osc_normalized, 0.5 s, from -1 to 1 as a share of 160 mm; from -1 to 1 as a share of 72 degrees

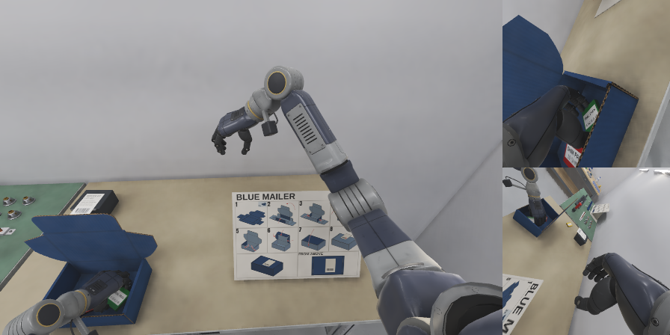R 615 -101 1255, 25 -3 -97, 29 96 4, 45, tips 15 17 125, 21 77 125, 4 77 125, -12 77 122, -27 80 109. L 471 313 884, 19 17 -97, -74 67 -3, 49, tips 15 -14 124, 21 -79 126, 4 -77 125, -12 -72 122, -27 -74 109. Base. Camera 116 -22 1593, 76 -20 -62, -26 -97 0

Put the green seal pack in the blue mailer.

[0.000, 0.000, 0.000, 0.000, 0.000, 0.000, 0.07, 0.000, 0.000, 0.000, 0.000, 0.000, 0.000, 0.000, 0.000, 0.000, 0.000, 0.000, 0.000, 0.000, 0.000, 0.000, 0.000, 0.000, 0.000, 0.000, 0.000, 0.000, -0.18, -0.006, 0.138, 0.017, 0.006, -0.103, 0.012, -0.005, -0.054, -0.002, 0.000, -0.026, 0.000, 0.000, -0.026, 0.000, 0.000, 0.000, 0.000]
